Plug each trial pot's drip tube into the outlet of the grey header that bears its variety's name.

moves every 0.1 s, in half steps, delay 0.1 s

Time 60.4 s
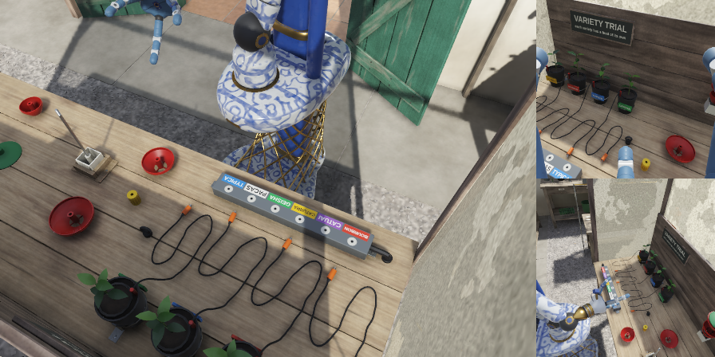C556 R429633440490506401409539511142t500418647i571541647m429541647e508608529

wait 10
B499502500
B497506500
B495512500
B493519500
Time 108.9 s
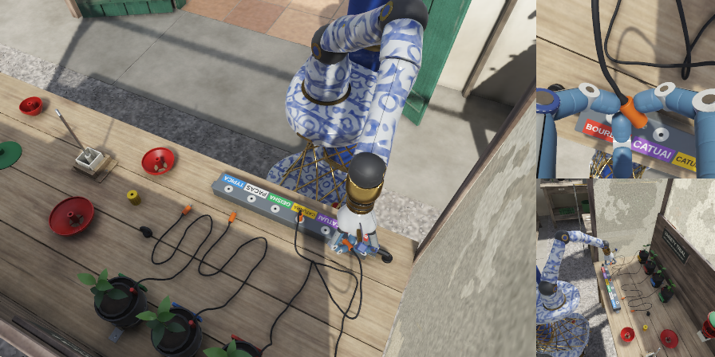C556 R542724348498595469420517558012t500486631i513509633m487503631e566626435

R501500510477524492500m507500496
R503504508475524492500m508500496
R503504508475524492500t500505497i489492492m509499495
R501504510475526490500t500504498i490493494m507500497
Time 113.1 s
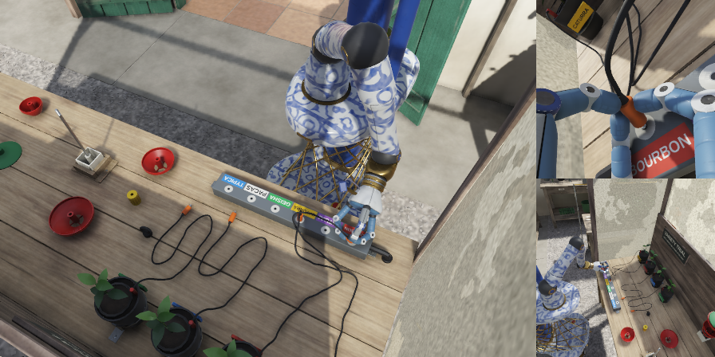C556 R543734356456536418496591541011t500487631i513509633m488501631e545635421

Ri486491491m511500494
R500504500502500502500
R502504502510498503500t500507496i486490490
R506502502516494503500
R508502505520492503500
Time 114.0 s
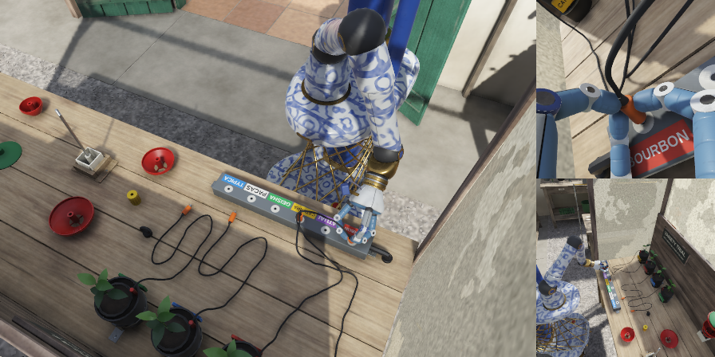C556 R544734357460551424491581558010t500487631i513509634m489499631e543628427

R508504505522494502500
R510506505522492502500
R508506505520494502500
R506506504512496499500
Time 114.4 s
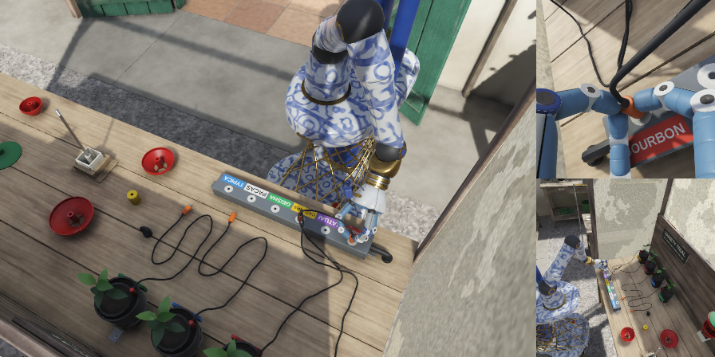C556 R546734357462561430486571569010t500487631i513508634m490498631e542625430

hold
hold
hold
hold
R500510500502500500500t500511495i479488484m515499490
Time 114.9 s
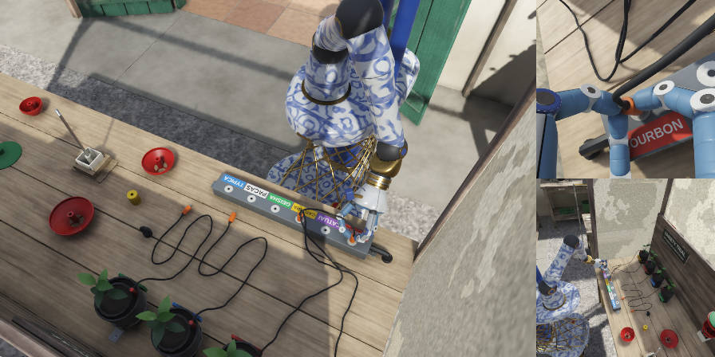C556 R546734358464563432486568571010t500488630i514508634m490498630e542624431

R500516500t500514492i475485479m519497485
R500518500i475485478
R500520500t500514491
R500524500
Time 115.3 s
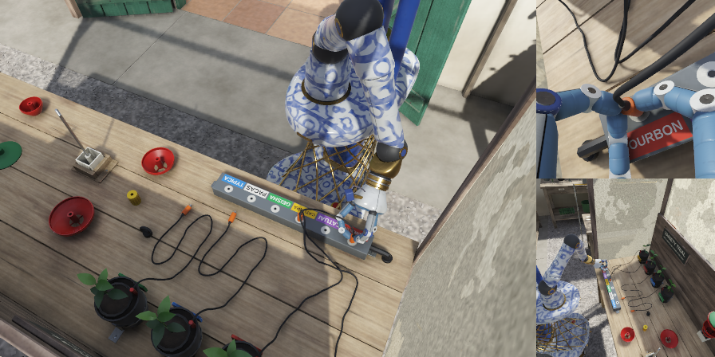C556 R546735358463563432485568571009t500488630i514508634m492496629e542625430

R500526500
hold
R500518500
hold
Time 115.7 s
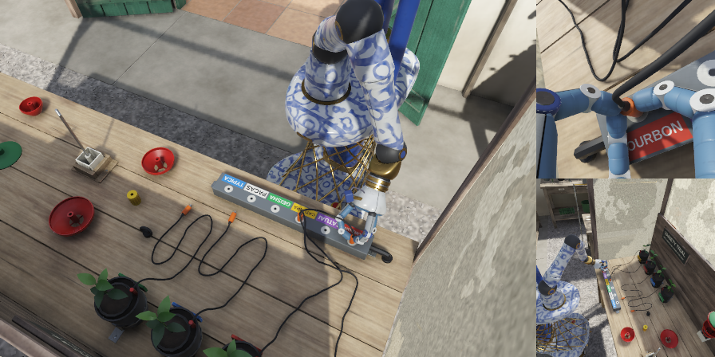C556 R546736358463563432485568572009t500488629i513508634m492496629e542626429

hold
R500512500
R500508500
R502502502
R502498502
R502498502
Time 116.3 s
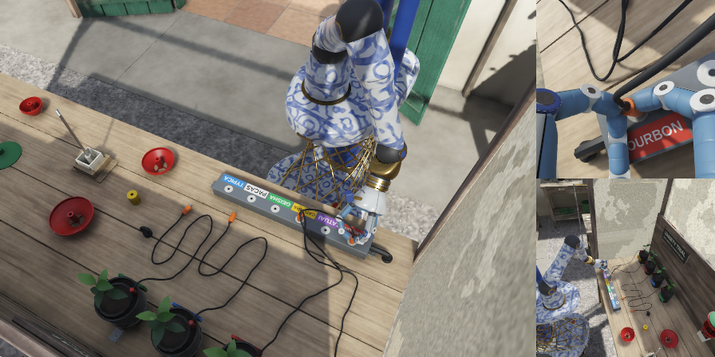C556 R546736358463564432485568572008t500489630i513509634m492496629e542625430

hold
hold
R502498502500500498500t500511493i478485480m514496488
R502498502502500496500t500502498i489491489m503502495
R502496502507498492500t500491502i502499496m491508501
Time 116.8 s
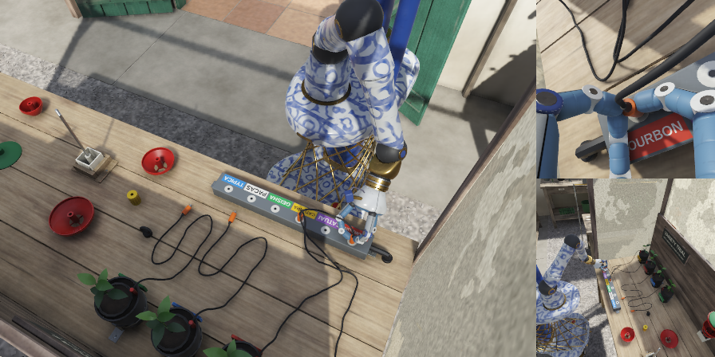C556 R546736358464565433486567573008t500489630i513510634m491497629e542625430

R502492504511496491500t500487503i508502498m486511503
R504490506513496489500t500487504i509502499m486512504
R504490506513496487500t500493502i508503501m493511503
R502488504513496489500t500498500i503501501m499506501
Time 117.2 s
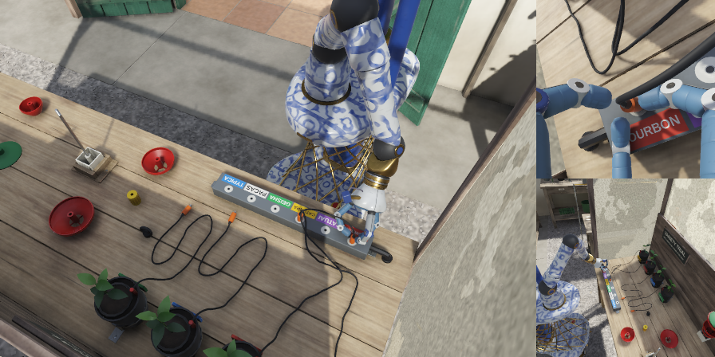C556 R547734359471573438489562578032t500476633i521511632m478509632e539621434

R502488504511496491500t500501499
Ri499500500
R500498502m501500500
hold
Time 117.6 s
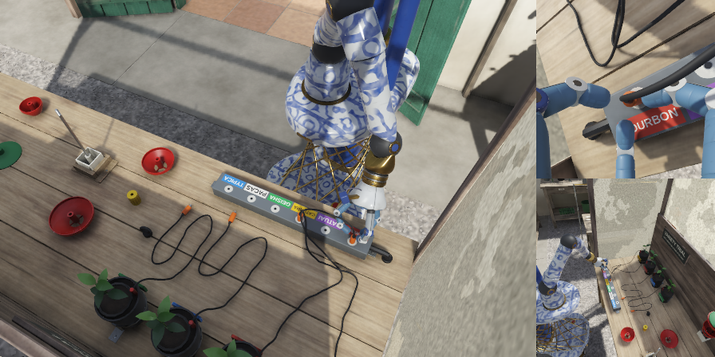C556 R547733360476577441490558581032t500477632i521512633m479512633e537618437

hold
R503484510506500496500
R506468523513496491500
R504450530517490489500
R498438528521484490500
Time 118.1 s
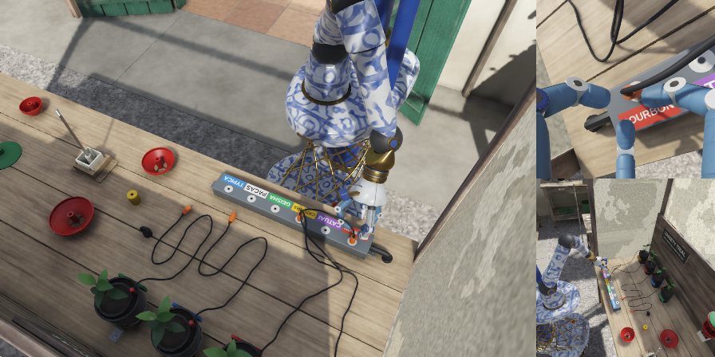C556 R548728363480581445490554584032t500477632i521512633m479512633e536613445

R488430521521476492500
R479430514518472495500
R473434510518470497500
R471436508518468499500
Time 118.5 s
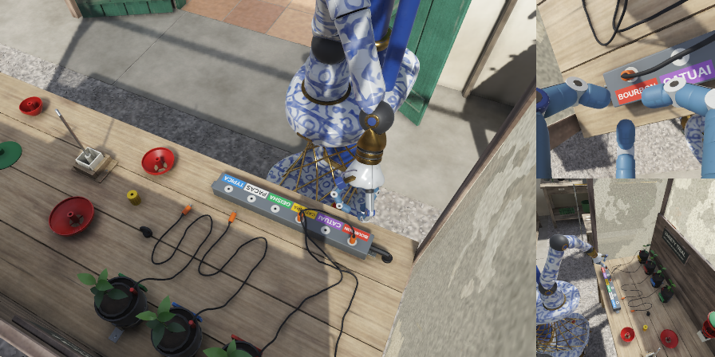C556 R545713368493589455477542588032t500477632i521512633m480512633e526608458

R463442507518468501500
R451452510518468503500e434510519
R433470513516468507500e421518514
R415484514511468511500e429518515
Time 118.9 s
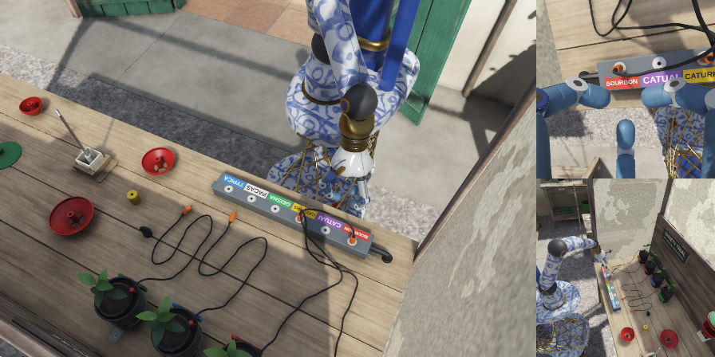C556 R536702370500594466455530584032t500477632i521512633m480512633e513609463

R409494515509470513500
R406498517509470515500
R405500515509468515500
R405500515509468515500
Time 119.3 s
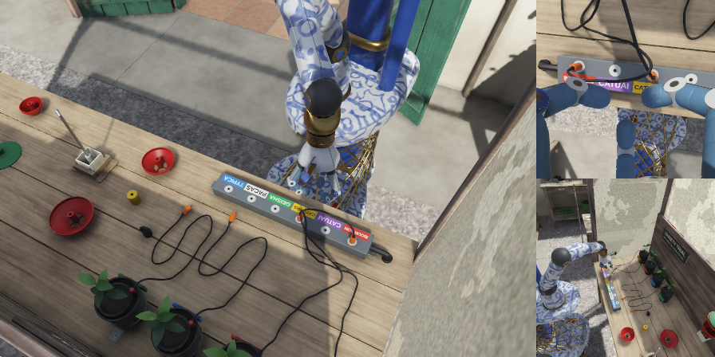C556 R516701374498596473434519572032t500477632i521512633m480512633e502613467

R406500517509470515500
R408500517509470515500
R407500515509470515500
R407502515509470515500
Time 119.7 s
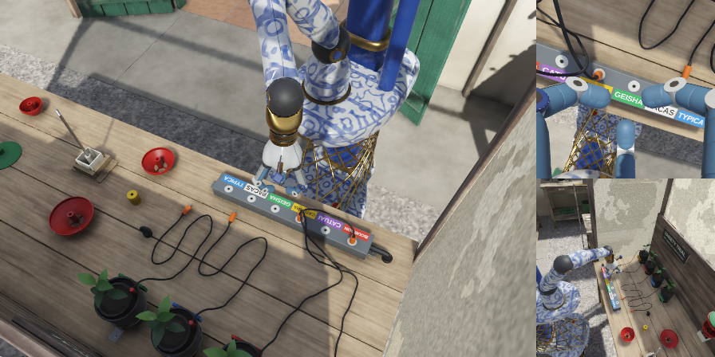C556 R495701378494597478417507555032t500477632i521512633m480512633e493617470

R408512517509470515500
R413526515511474511500
R427554511516482503500
R447582508518490495500
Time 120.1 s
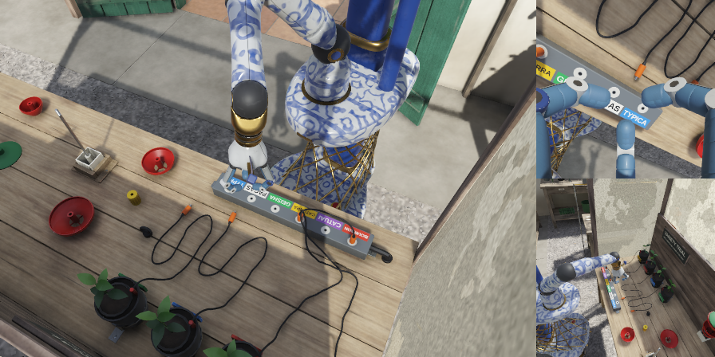C556 R475705382490598485407496536032t500477632i521512633m480512633e483625469

R465596505519496491500
R476600504517500491500
R480594502517500491500
R482584501515500491500
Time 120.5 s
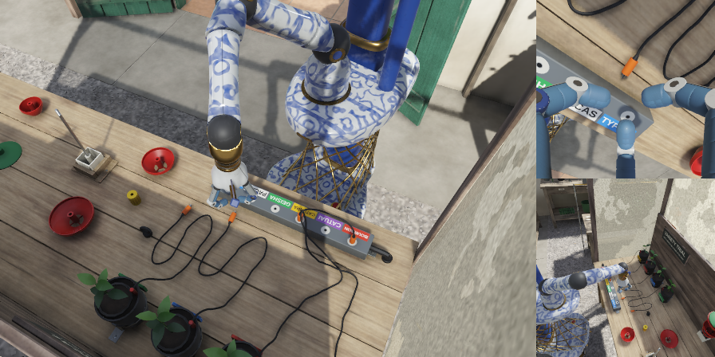C556 R467727383498600499406498533032t500477632i521512633m480512633e474639460

R486564501511500493500
R490544501508500497500
R496522502504500498500
hold
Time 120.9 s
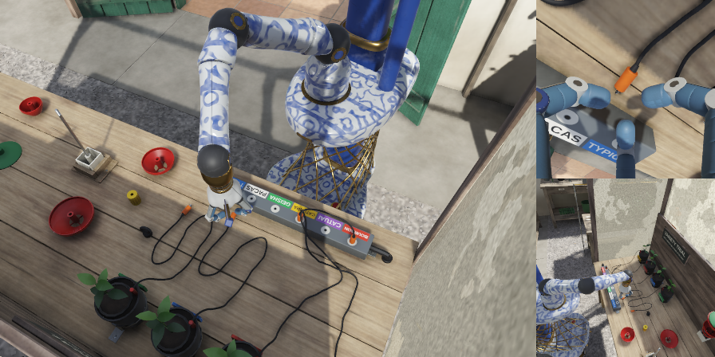C556 R465739384503600507405500532032t500477632i521512633m480512633e471648455

hold
hold
R496518498
R492536495
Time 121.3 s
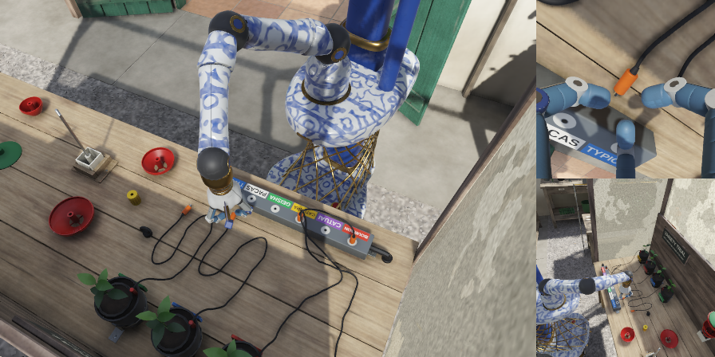C556 R465740384503600507405500533032t500477632i521512633m480512633e471649454

R494538494
R498534496
R498528498
R498522500
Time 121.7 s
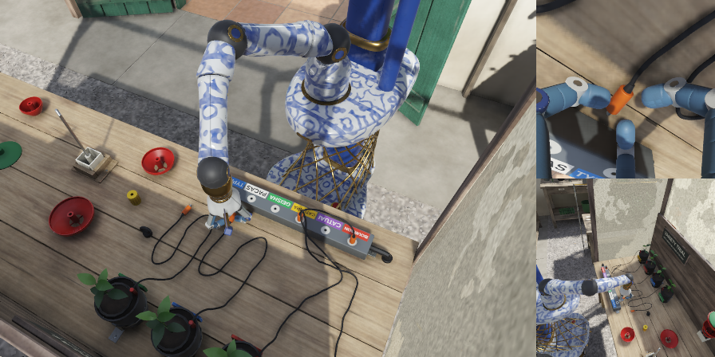C556 R464748383503600507405500533032t500477632i521512633m480512633e470653452

R500512500
hold
hold
R502500502498500500500t500504500i497498501m504497500
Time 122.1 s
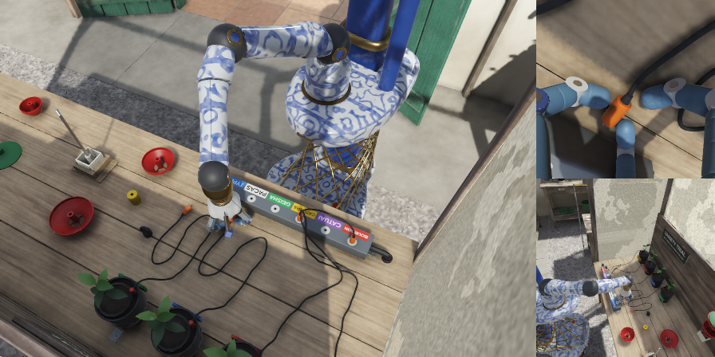C556 R463750382502600506406500533031t500477632i520512631m480512633e469654452

R502498502496500502500
R502500502494500502500t500504500i497498501m504497500
R500500500494500502500t500503500i496498500m504498500
R500500500494500502500t500503500i496498500m504497500
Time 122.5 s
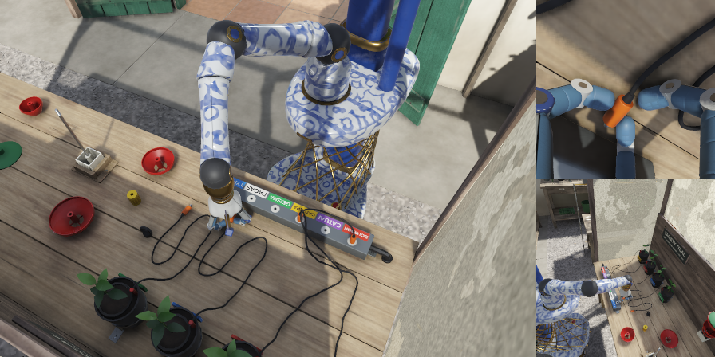C556 R463750382501600503405500533022t500481632i517510632m484509633e469652454

R502502502494500502500t500501500i496497500m504497500
Rt500498500i496497500m499500500
R500502502i496497500
Rt500502499i499499499m502497498
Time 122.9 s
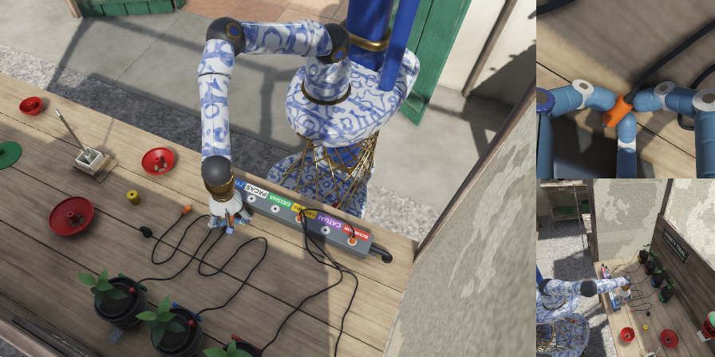C556 R463750382500600501405500532018t500480633i512507633m487509633e469652455

Rt500506497i496497496m506495496
Rt500509496i492496494m510493494
Ri491495493m509493493
Ri494496496m507494496
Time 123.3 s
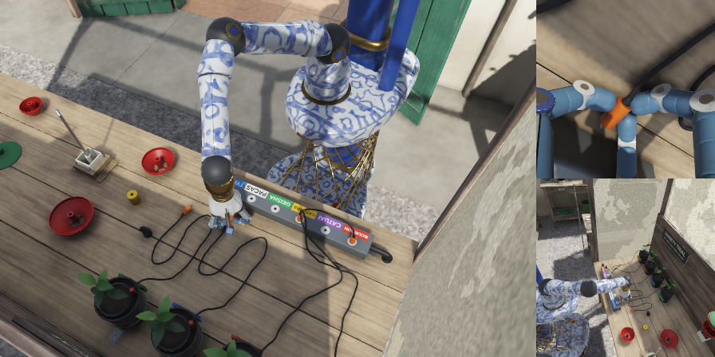C556 R463751383500600500405500533011t500482632i509507630m492507630e469652455

Rt500506497i496496497m504495497
hold
R500488500t500507497m504495497
R500468500
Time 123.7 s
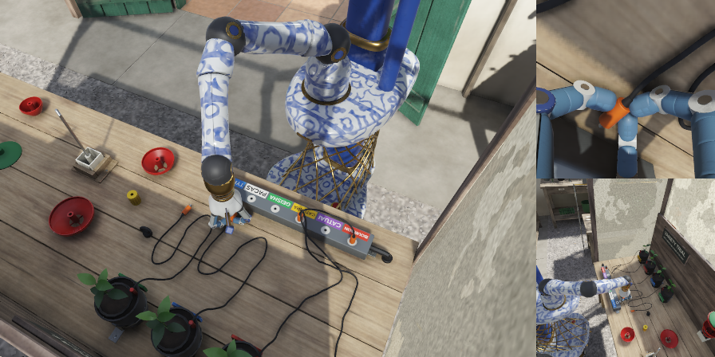C556 R463750383500600500405500533011t500482633i509507630m492507630e469651456

R502448502494498504500
R502432506485494509500
R501428512479490510500
R501432514475488512500
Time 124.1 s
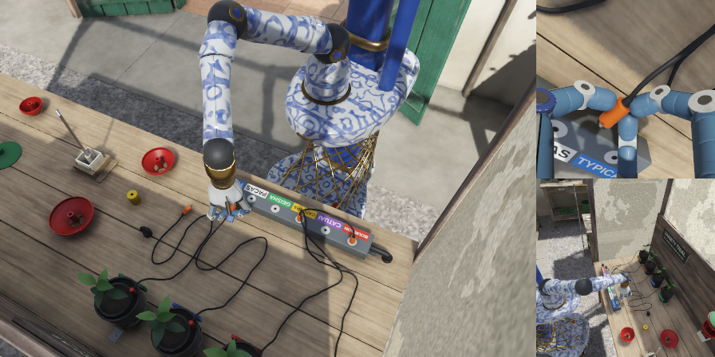C556 R463736384495599490404498529011t500482633i509507630m492507630e472640464

R501442514473488514500t500508495i494495496m506494496
R501454514473486514500t500507496i495496497m505495497
R501466516473486512500t500508495i494495496m506494496e526454558
R501480518471488512500t500508496i495496497m505495497e528460550
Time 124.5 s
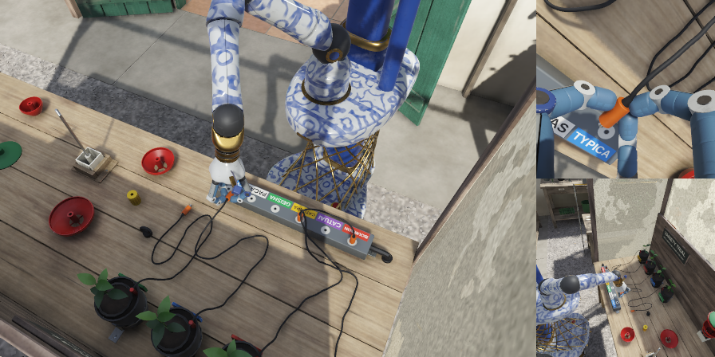C556 R463725386486594468402492520010t500482633i509507631m492507631e477628478

R501492518471488514500
R501500518473486514500
R497504516473488514500e537466513
R503508518477488510500i495495496m505494496e519484517
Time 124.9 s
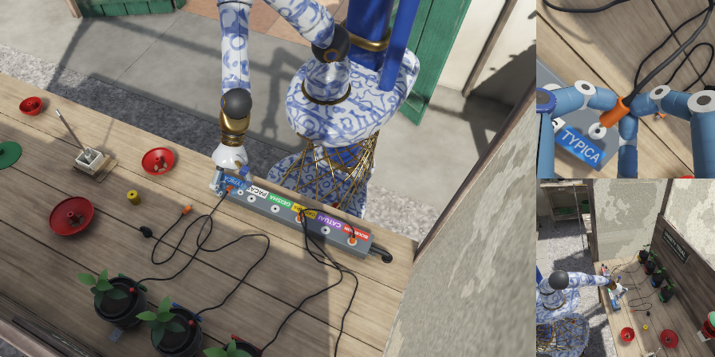C556 R463724390480583448402484513010t500483633i509507631m493507631e485620484

R508510521479486508500e470526552
R503508518475486510500e425574595
R497502516469488514500t500509495i494495495m506494495e413608614
R497500516469488516500i493494495m507493495e427620611
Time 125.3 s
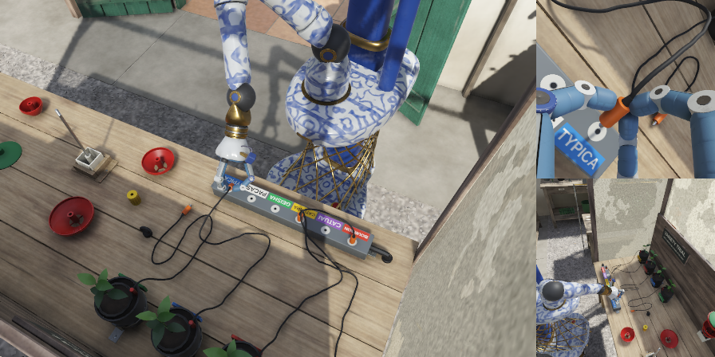C556 R464726394480570432403478507010t500482633i509507631m493507631e473633502

R499502516469486516500t500510494i492494494m508493494
R497504516471486516500t500509495i493494495m506493495
R499506516471488516500t500510494i492494494m507493494
R499510514473488514500t500509495i494495495m506493495
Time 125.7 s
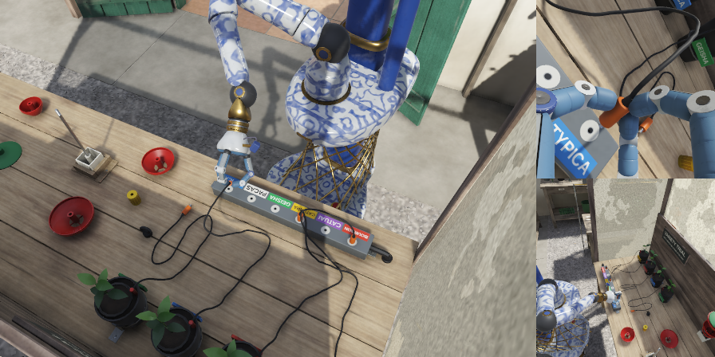C556 R464726397480551416405468503009t500483633i508507631m494507631e465660522

R499512512475488512500t500508495i495495496m504494496
R499514508481492509500t500509495i494495496m505494496
R500516504488494505500t500508495i495495496m504494496
R500510500494496504500
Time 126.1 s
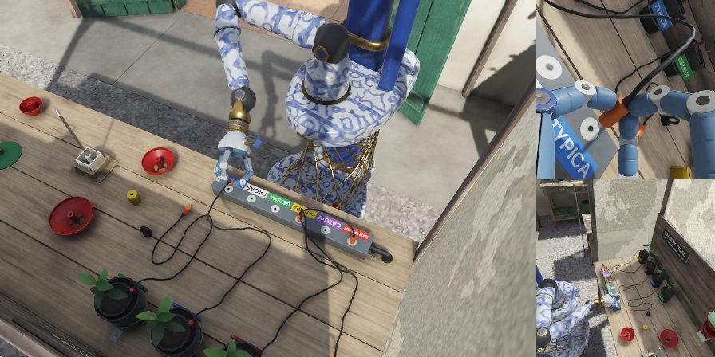C556 R464729398483537409408462502009t500482633i509507631m493507631e466680533

hold
hold
hold
R498510498
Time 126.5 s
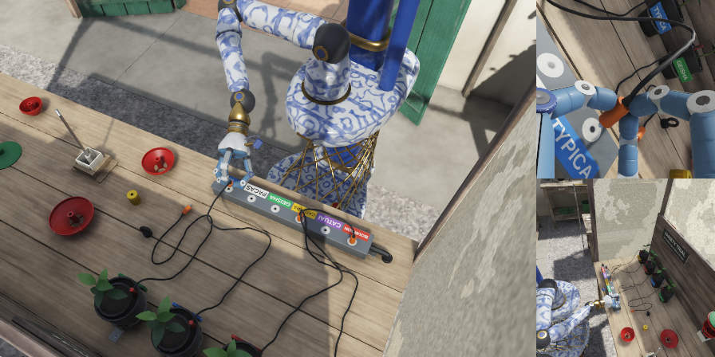C556 R464730398483536408408461502010t500482633i509507631m493507631e467682533

R496520498
R494520498
R496516500
R498512500
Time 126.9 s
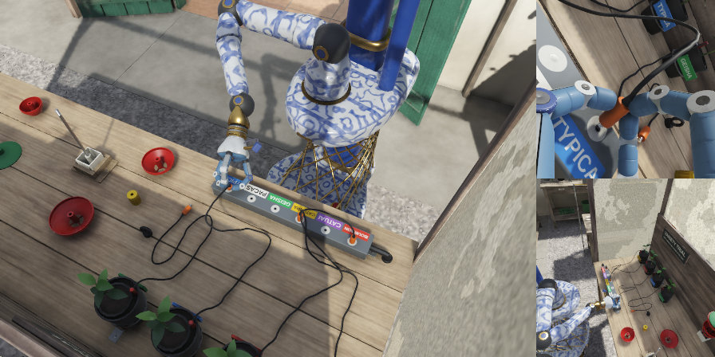C556 R463734398483536408408461501010t500482633i509507631m493507631e466686533

R500508500
Rt500509495i494495496m505494496
Ri493494495m505493495
Rt500510494i492494494m506492494
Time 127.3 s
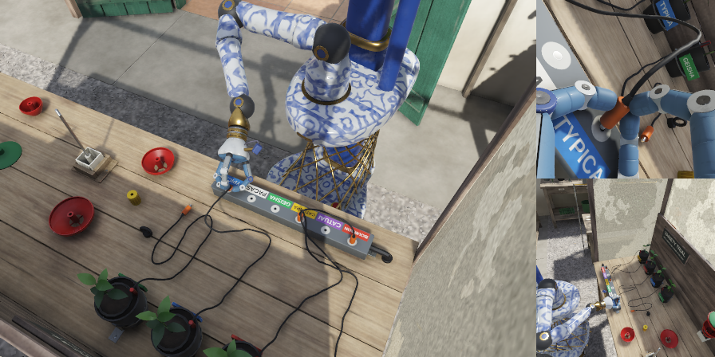C556 R463734398483536408408461501010t500483633i509507631m494508631e466687532

R498502502t500511494i491494493m507492494
R498502502500502498500
R498502504507504492500
R496502506513506487500
R493502508515508485500
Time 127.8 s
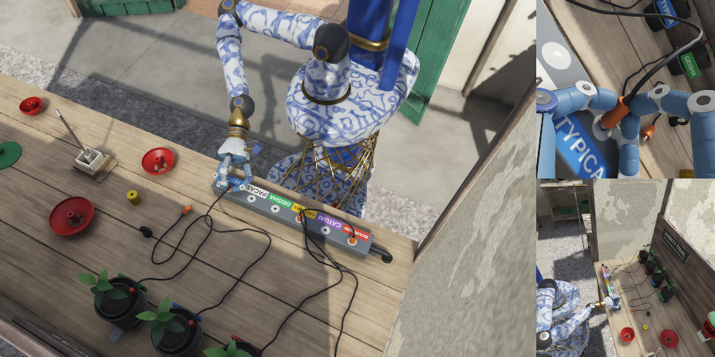C556 R463735398483540410407464502009t500483634i509507631m495508631e465681530

R493502510515508483500
R495504510515508483500
R495504510515508485500
R495504508515508485500
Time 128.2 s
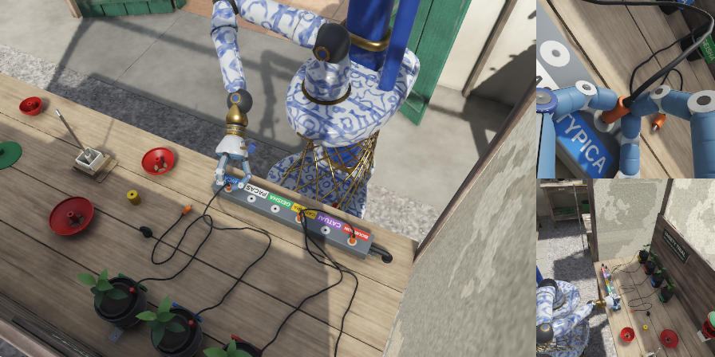C556 R462735400484551416403476504009t500483634i509507631m496508631e465666525

R496506506515506483500
R493508508515508483500
R496506506515508485500
R498506506
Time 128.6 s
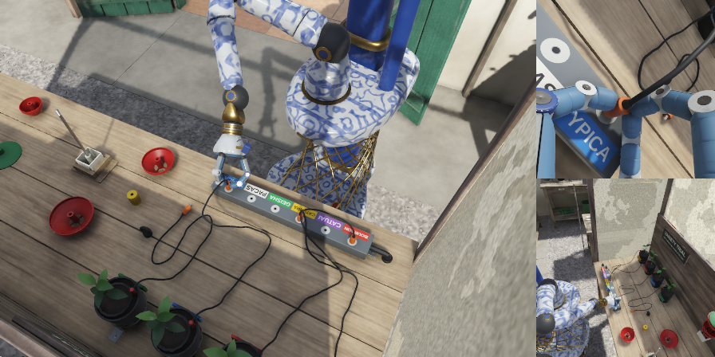C556 R461735401486562422401487508010t500483634i509507631m497508631e466652518

R498506504504502496500
hold
hold
hold
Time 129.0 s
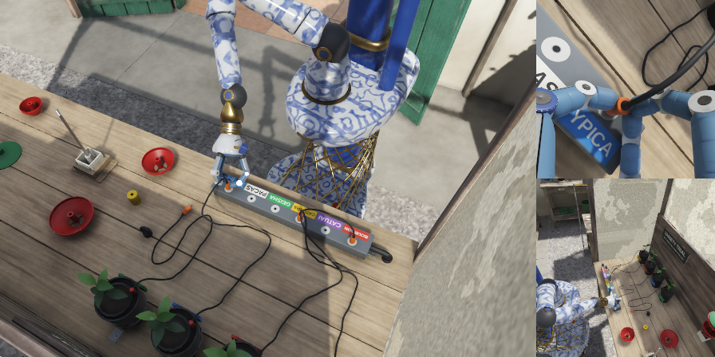C556 R461735401487564424401490509010t500483634i509507631m497508630e467650516

R498510502t500513491i489491492m506489492
R498514500t500518487i483488486m512486486
R498516500t500520486i481487485m513485485
R498520500i481488484
